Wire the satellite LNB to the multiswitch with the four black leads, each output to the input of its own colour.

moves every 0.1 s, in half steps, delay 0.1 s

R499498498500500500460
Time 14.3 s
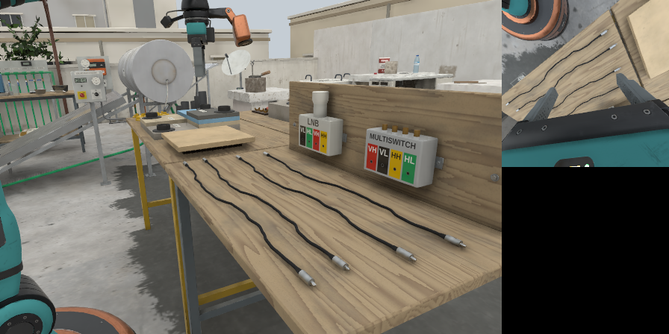C517 R466509493500600500494500600110

R503502501501496497460
R509508504502488495460
R518516508501478490460
R527526512501470486468
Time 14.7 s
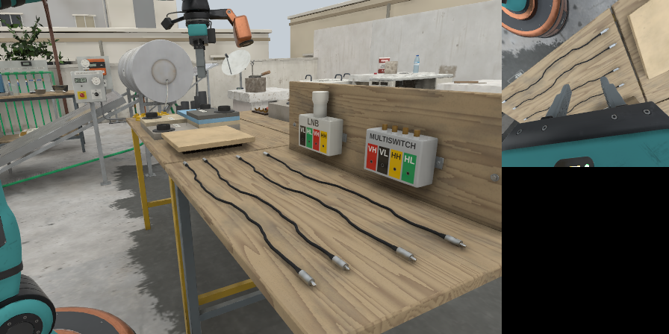C517 R467510494503600501487500599035

R534532516504464482500
R536536519506460481500
R537534518507458480500
R537536518508458482500
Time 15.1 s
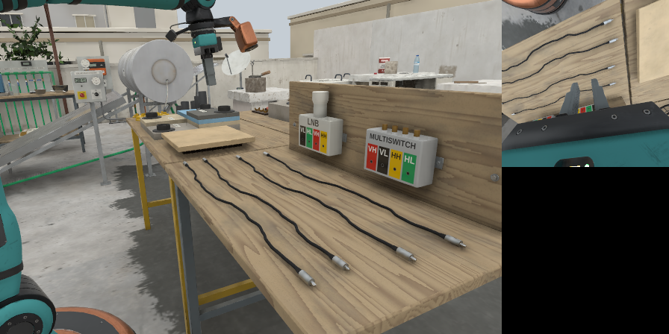C517 R474517498513599505464500593023

R537536518510460481500
R537536518511460483500
R536534519511460483500
R536536519512460484500
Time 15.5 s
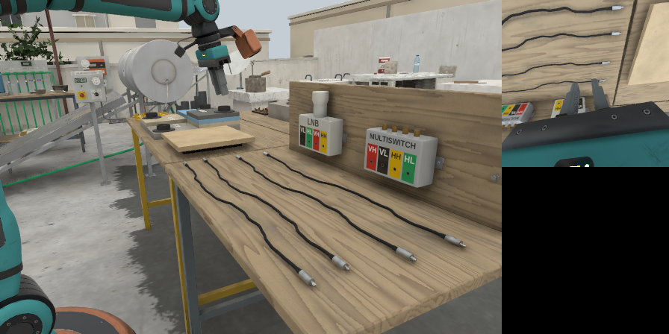C517 R481524501521597515441500581023

R536536519515460485500
R536536517515460485500
R536534517516458487500
R536534517516458487500
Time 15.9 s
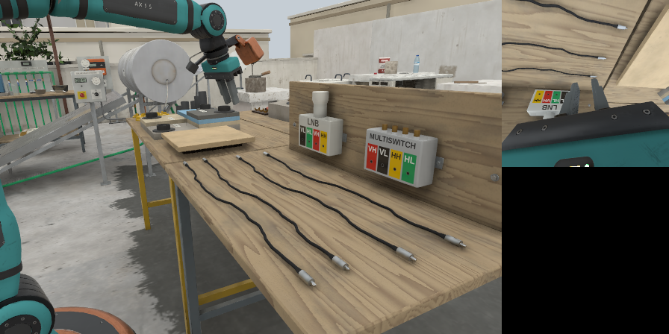C517 R488531505524593529422500563023

R536534519518460488500
R536536519519460489500
R535536518519460492500
R536536517519458492500
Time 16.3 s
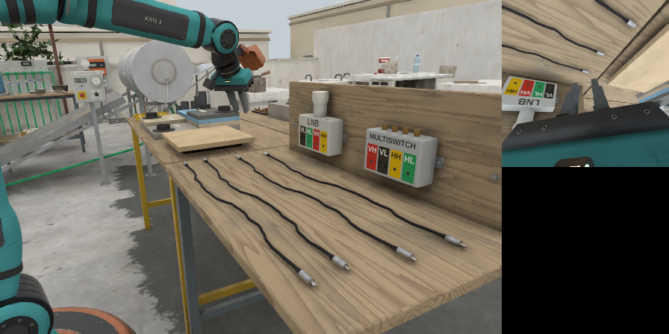C517 R495538509520587545409500541023

R535536518519458492500
R535534518519458494500
R535536518520460496500
R536536517520460498500
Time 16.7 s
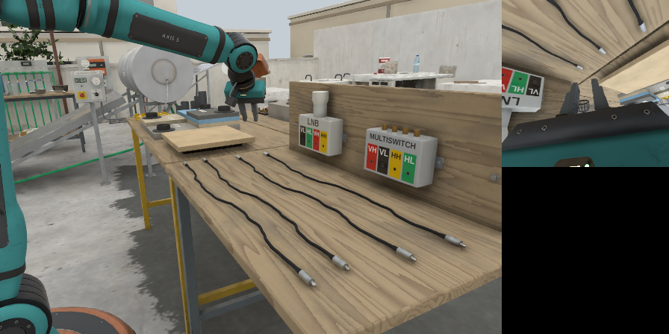C517 R501545513510581558401500516023

R536536517520460498500
R536534517520458498500
R535534518521458500500
R535536518520458503500
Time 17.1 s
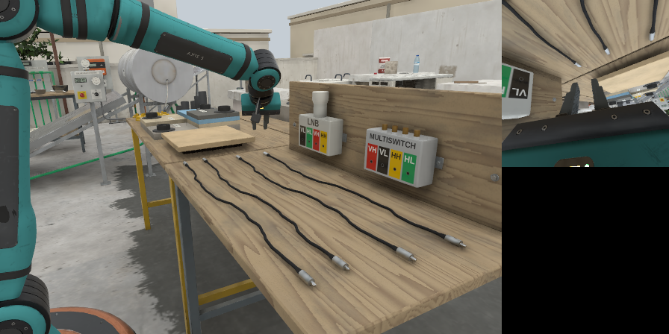C517 R508552516494573568400500491023

R534540525521458505500
R532546537519458506500
R523552551516464505500
R511552567512474505500
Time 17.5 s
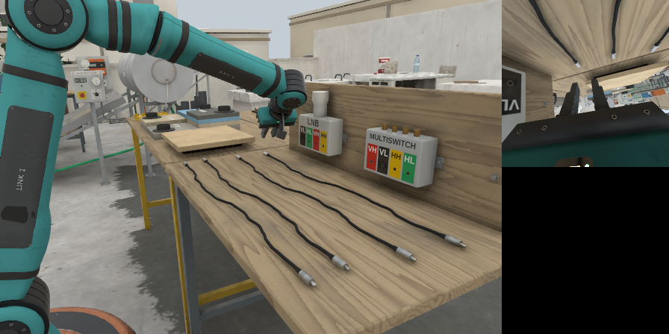C517 R514561522474565572406500466023

R501540561508484502500
R496524539
R496508518
hold
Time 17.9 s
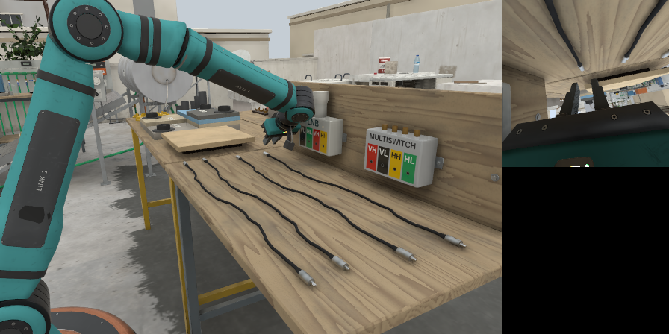C517 R514567531468562572409500459023

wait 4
R497496499
R496494497
hold
hold
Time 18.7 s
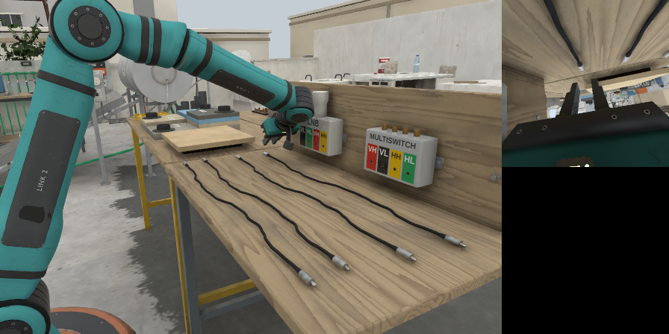C517 R514567531468562572409500459023

hold
R499510503
R499526510501502502500
R500540513
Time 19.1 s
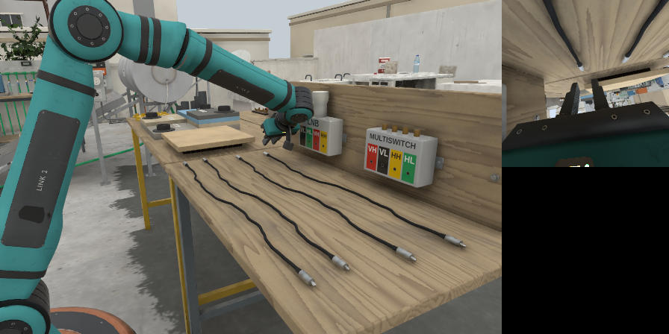C517 R514568532468562572409500460023

R500544513
R500538509500502500500
R496532505
R496520500
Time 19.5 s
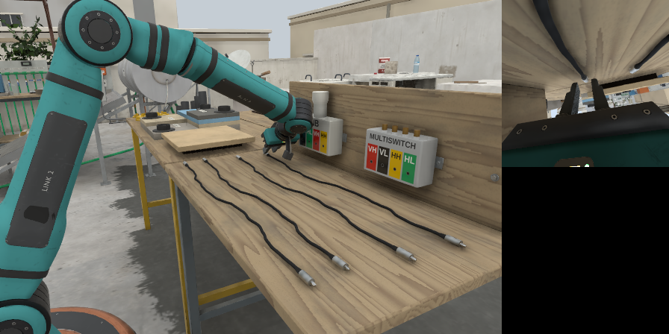C517 R514576534468561572408499461023

R497510499
hold
hold
R499498498502500499477
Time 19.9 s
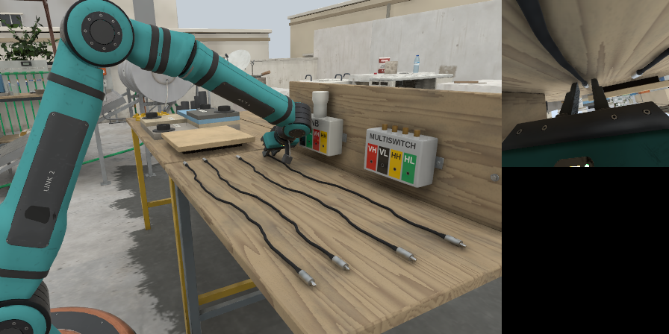C517 R514578534469561573408499461023

hold
hold
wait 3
R494472497
R490446494497504499500
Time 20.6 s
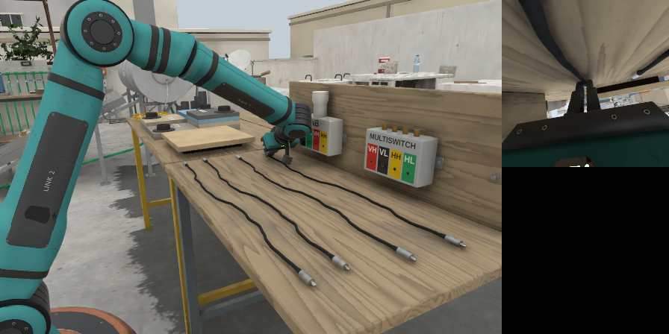C517 R514578534469561573408500461006

R485414490494512497500
R483402486488522495500
R487412484483530493500
R491432484481534494500
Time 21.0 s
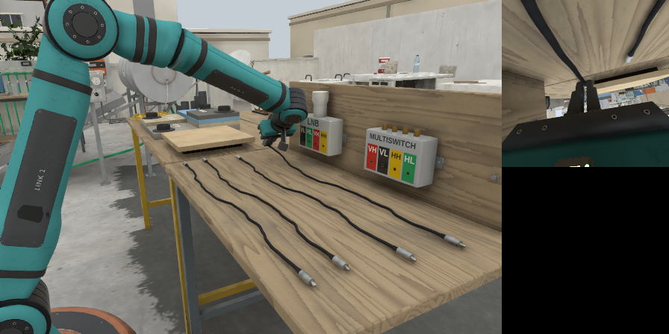C517 R512564533476565572405500469006

R497456486479536495500
R500470487479538495500
R501478486479538495500
R502482483480540497500
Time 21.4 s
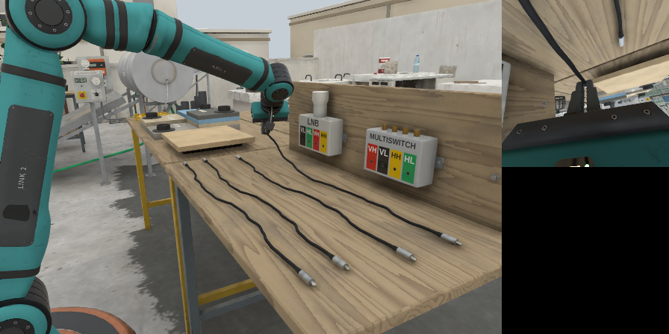C517 R511556530494575566400499491006

R506484478482540501500
R508486473485542501500
R511490469489542501500
R510490465493542499500
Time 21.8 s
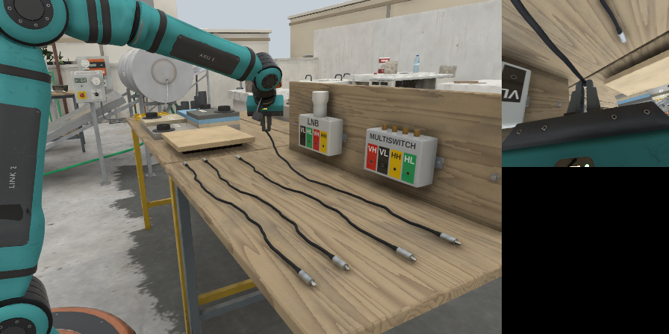C517 R513554527509581557401499517006

R512492459497542499500
R515494456501544497500
R516494450504544498500
R517496447504544495500
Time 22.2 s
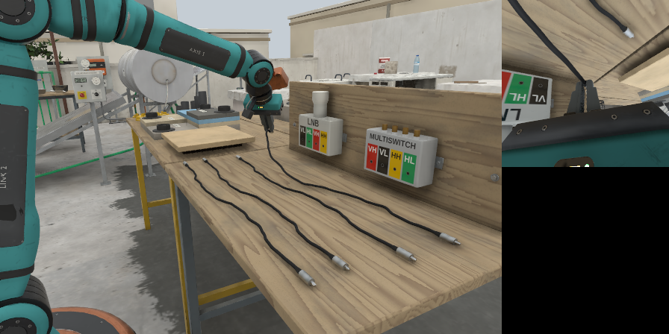C517 R516553520524582552409500542006

R520496446508542493500
R520498444509542491500
R520500441512540489500
R522502440511540487500
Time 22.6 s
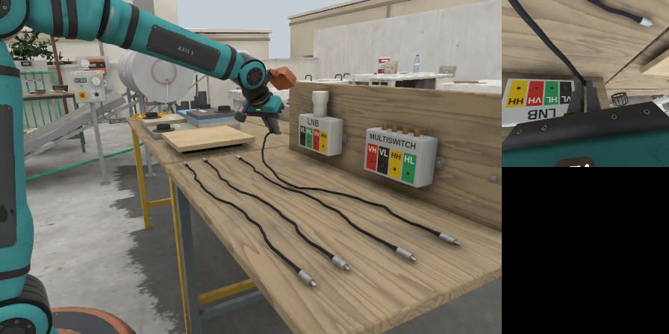C517 R519554510540578547424500565006

R523504437512540484500
R526504438512540484500
R532506442511538483500
R540512448511536483500
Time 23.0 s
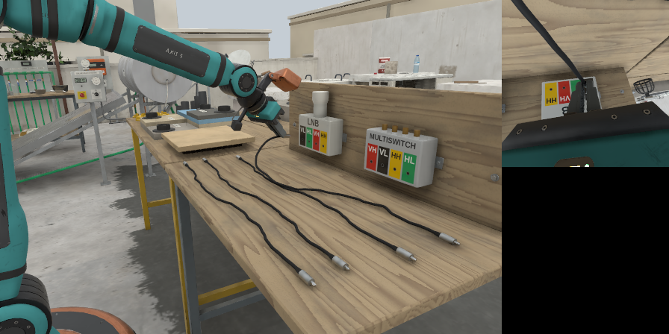C517 R524555499558570541442500581006

R553520469509530484500
R564526488507522487500
R555524500502514492500
R535514501
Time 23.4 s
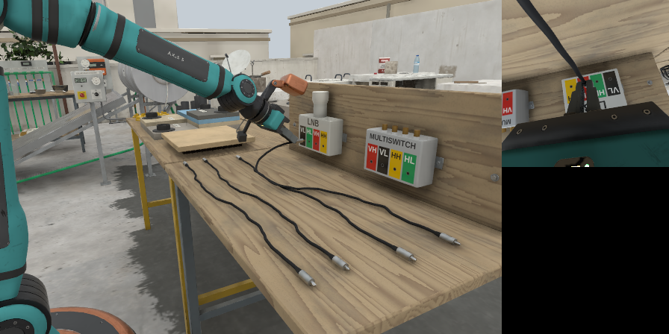C517 R534559495570563534457500590006

R513502500
hold
R500498500
hold
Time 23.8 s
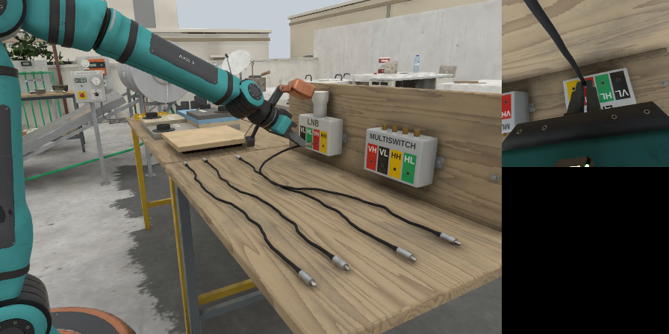C517 R537560495572562532458501591006

hold
hold
R499496498
R503498501502502499500
R508498502
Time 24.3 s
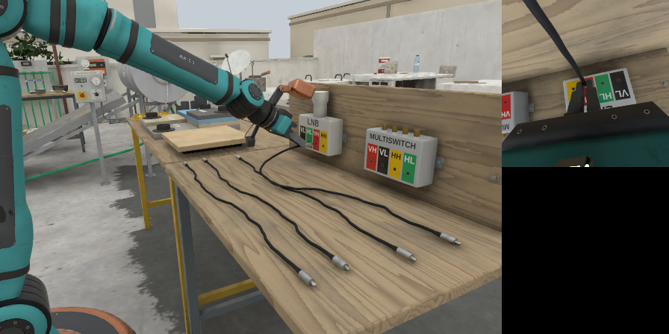C517 R537560495572562532459501591006

R511498503502502499500
R511496503
R509498504
R509498504
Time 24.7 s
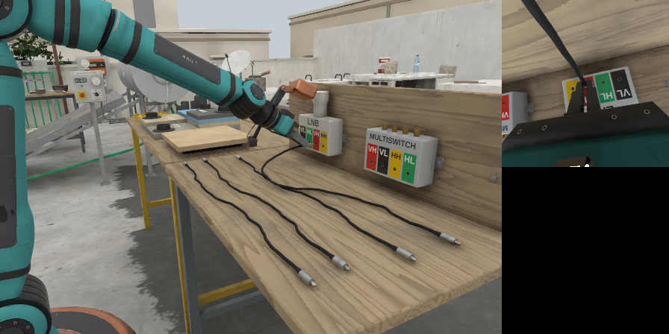C517 R540560496572561532460500591006

R512498505
R515498506500500500500
R515498506
R517498507
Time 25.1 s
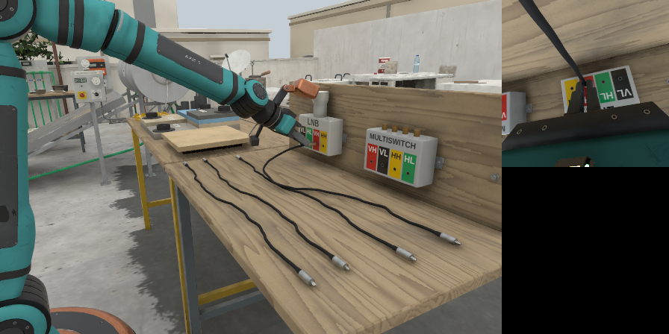C517 R541560497572562531460500592006

hold
hold
hold
hold
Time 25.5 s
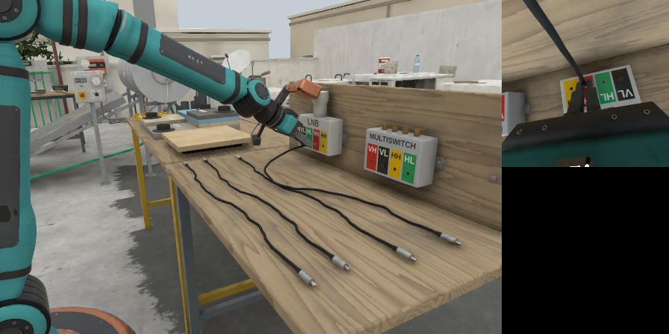C517 R542561497571563531460500592006

R503496501
R496496497
R495496496
R494496497
hold
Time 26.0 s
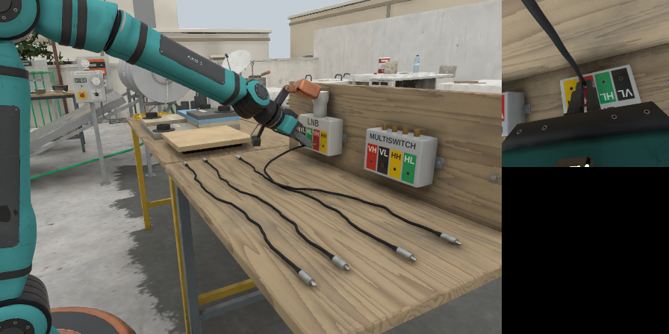C517 R542561497572561532460500592006

R494496497
hold
hold
R496496497500500500517
hold
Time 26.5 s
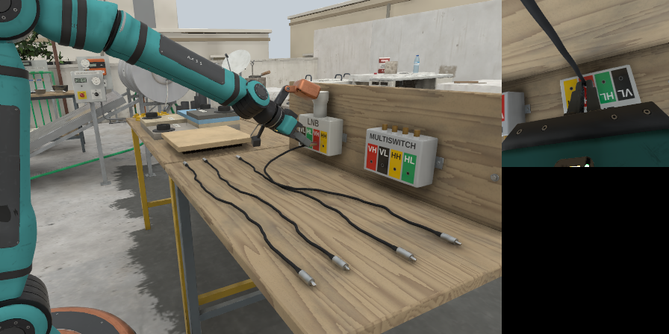C517 R542561497572561532460500592006

R496492497
R495488496
R487476489500502500500
R479460477500504500500
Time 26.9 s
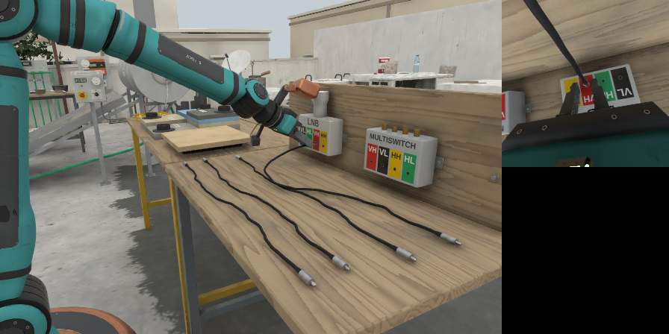C517 R541560497572561532460500592023

R477446449500514500500
R485444422500526500500
R504458402500536500500
R521480397500542500500
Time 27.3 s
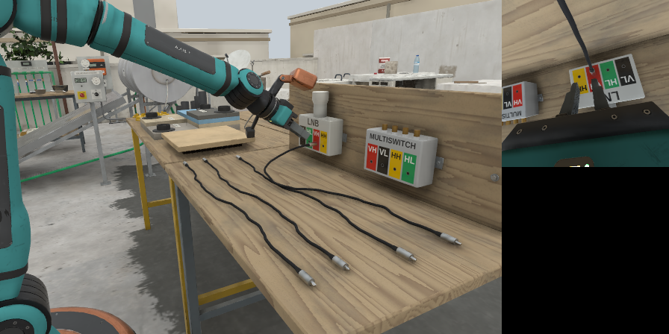C517 R538551487575561524469500595023

R535498397500544500500
R539504397498546501500
R541504396498546501500
R541506396498546501500
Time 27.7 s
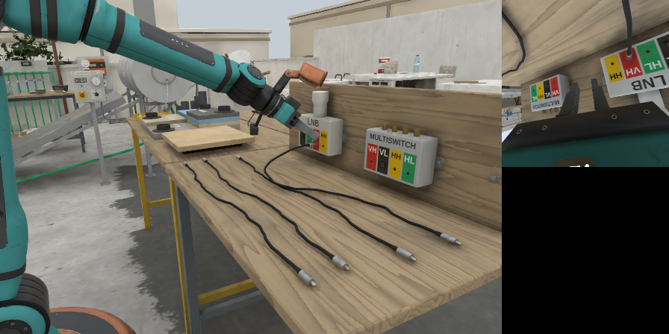C517 R544550469578562504496499600023

R542506397499546498500
R541506396499546498500
R539506397499546498500
R539508397498546501500
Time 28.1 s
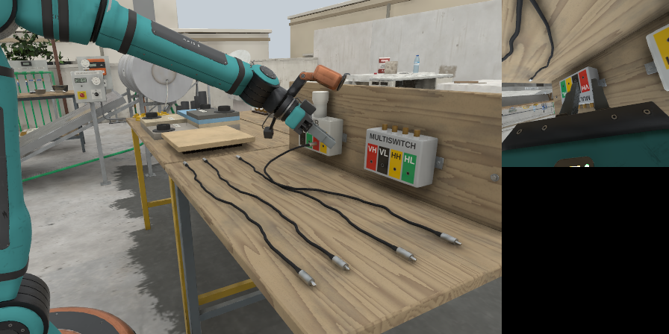C517 R552552451577562482523499597023

R540506398498544501500
R540506398498544501500
R540506398500546500500
R539506397500546500500
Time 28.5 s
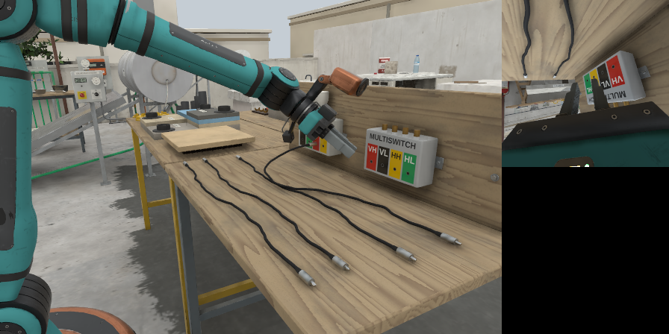C517 R559553433569562462549500587023

R539508397497546499500
R539508397497546499500
R540508398498546501500
R540510398498544501500
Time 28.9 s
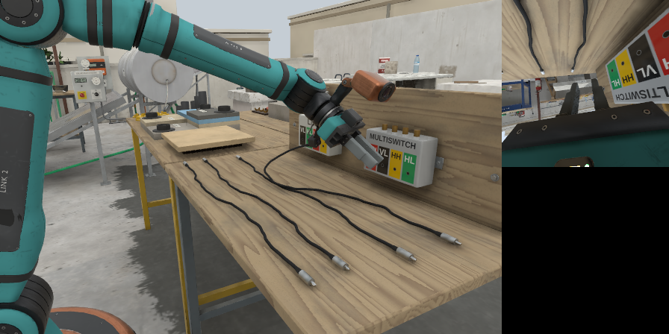C517 R566555415555562444571500570023

R546522395498542501500
R548536396500536500500
R550550411500526500500
R543552429499516498500
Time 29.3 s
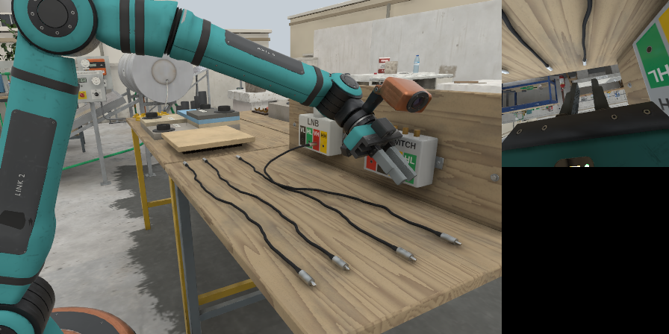C517 R575560397540562433586500551023

R529540457497508499500
R515522478
R504508491
R502502495
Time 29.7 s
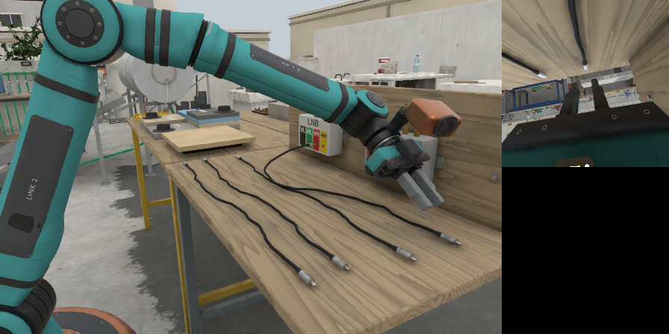C517 R580567389536562430589501546023

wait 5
R498498501
hold
hold
hold
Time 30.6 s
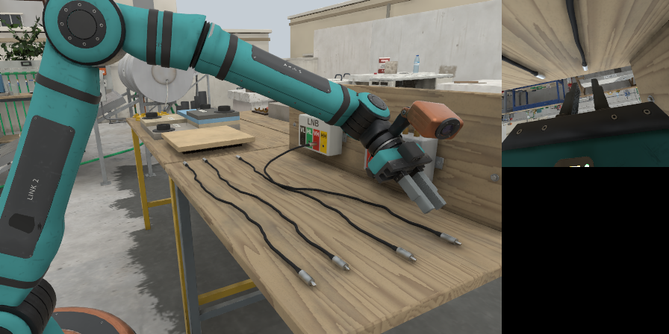C517 R581567389536562430589501546023

R503510496502502499500
R508524493
R510538490500504500500
R510542490
R507538492
